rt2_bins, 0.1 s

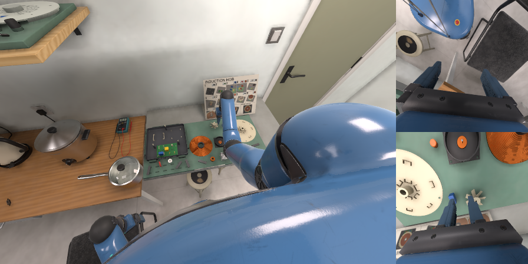R 550 -446 894, 0 1 -100, 34 94 1, 30. L 221 248 861, 0 0 -100, -20 98 0, 94. Base. Camera 95 -33 1620, 51 -26 -82, -45 -89 0

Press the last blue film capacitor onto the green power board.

0 128 121 125 128 129 135 174 128 128 128 128 128 128 0 128 128 128
